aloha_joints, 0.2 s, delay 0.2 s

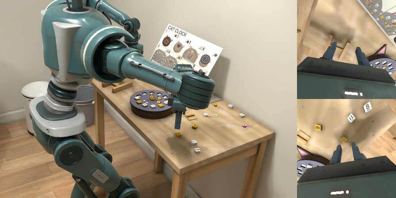R joints 91 76 -111 136 -105 75 -77, 299 -277 847, 0 1 -100, -66 -75 -1, 31. L joints 103 55 -116 124 -92 73 -88, 367 214 878, -1 0 -100, 42 -91 0, 60. Torso joints 364. Base. Camera -382 -1105 1519, 48 74 -47, 85 -53 4
[1.798, 0.957, -2.025, 2.159, -1.601, 1.278, -1.533, 0.54, 1.582, 1.325, -1.937, 2.371, -1.829, 1.315, -1.341, 0.28, 0.364, 0.000, 0.000, 0.000]

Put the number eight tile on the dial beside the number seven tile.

[1.798, 0.957, -2.025, 2.158, -1.601, 1.278, -1.533, 0.54, 1.562, 1.570, -1.919, 2.202, -1.784, 1.281, -2.049, 0.28, 0.364, 0.000, 0.000, 0.000]
